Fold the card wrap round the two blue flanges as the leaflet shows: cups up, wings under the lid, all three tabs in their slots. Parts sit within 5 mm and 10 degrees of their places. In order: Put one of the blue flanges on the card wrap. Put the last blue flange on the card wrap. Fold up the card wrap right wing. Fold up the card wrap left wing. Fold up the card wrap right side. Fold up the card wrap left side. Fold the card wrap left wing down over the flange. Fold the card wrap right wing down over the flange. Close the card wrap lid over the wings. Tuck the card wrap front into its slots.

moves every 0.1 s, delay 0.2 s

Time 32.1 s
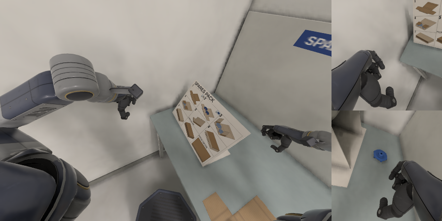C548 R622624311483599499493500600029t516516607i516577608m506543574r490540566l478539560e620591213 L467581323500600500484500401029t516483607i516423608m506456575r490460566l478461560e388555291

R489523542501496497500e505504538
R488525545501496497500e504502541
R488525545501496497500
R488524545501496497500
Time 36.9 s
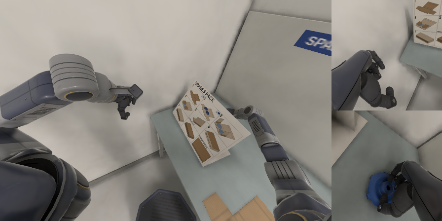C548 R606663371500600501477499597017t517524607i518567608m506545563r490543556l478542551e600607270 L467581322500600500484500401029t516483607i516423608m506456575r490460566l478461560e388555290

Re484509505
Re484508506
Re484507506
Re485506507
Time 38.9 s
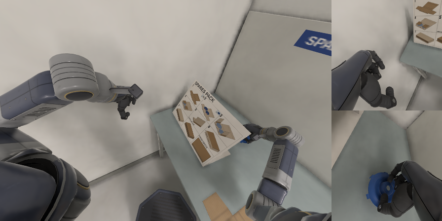C548 R622654328500600501493499600017t517524607i518567608m506545563r490543556l478542551e583629244 L467581322500600500484500401029t516483607i516423608m506456575r490460566l478461560e388555290

R508500446499509500500
R505500446499510500500
R502500445499510501500
R501499445499510501500
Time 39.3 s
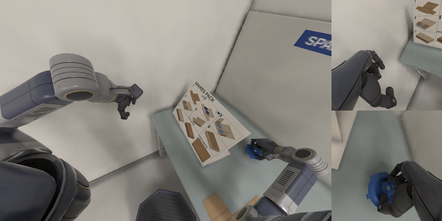C548 R626654304501600501506499600017t517524607i518567608m506545563r490543556l478542551e571633236 L467581323500600500484500401029t516483607i516423608m506456575r490460566l478461560e388555291

R500499445500510500500
R500500445500510500500
R499500446499510500500
R499500447499509500500
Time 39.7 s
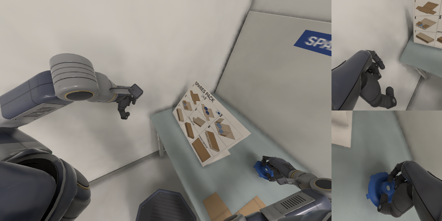C548 R626654283500600501520499598017t517524607i518567608m506545563r490543556l478542551e561635233 L467581323500600500484500401029t516483607i516423608m506456575r490460566l478461560e389555291

R500500456499508501500
R500500467500506501500
R500500481500503500500
hold
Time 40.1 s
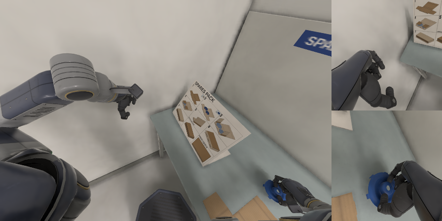C548 R626654262500600501534499594017t517524607i518567608m506545563r490543556l478542551e552635233 L467581323500600500484500401029t516483607i516423608m506456575r490460566l478461560e389555291

hold
hold
hold
hold
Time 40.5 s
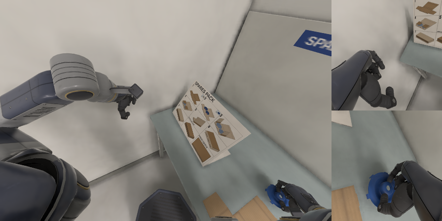C548 R626654260500600500534500594017t517524607i518567608m506545563r490543556l478542551e552635233 L467581323500600500484500401029t516483607i516423608m506456575r490460566l478461560e389555291

R501500499
R502500499
hold
hold
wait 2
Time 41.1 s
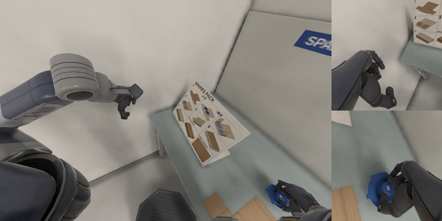C548 R626654260500600500534500594017t517524607i518567608m506545563r490543556l478542551e552635233 L467581323500600500484500401029t516483607i516423608m506456575r490460566l478461560e389555291

R499499500
R499499501 B500500498
R499499503 B499500497
R499500504500499500500 B499500496
R498500504 B499499495
R498499505500499500500 B499499494
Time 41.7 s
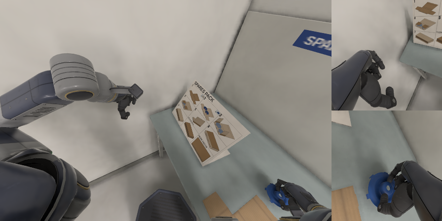C548 R626654262500600500533500594017t517524607i518567608m506545563r490543556l478542551e552635233 L467581323500600500484500401029t516483607i516423608m506456575r490460566l478461560e389555291

R498499507500498500500 B498500493
R498499508 B498500492
R497499509500498500500 B498499491
R496499510 B498499491
